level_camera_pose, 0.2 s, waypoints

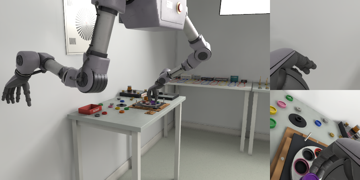R 130 377 1576, 0 100 0, -67 0 75, 31, tips 15 23 124, 22 69 126, 5 68 126, -12 42 58, -27 39 53. L -521 244 996, 0 100 0, 83 0 -56, 96, tips 15 12 123, 26 -105 124, 5 -106 125, -16 -106 122, -40 -102 103. Base. Camera 434, 0 19 98, 100 0 0
R532594644500600500433500575031t500500500i500500500m500500500r500500500l500500500 L370561499500600500583500444096t500500500i500500500m500500500r500500500l500500500 B500500500

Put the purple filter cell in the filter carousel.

R533597644500600500433500575016t500506499i500498499m500497499
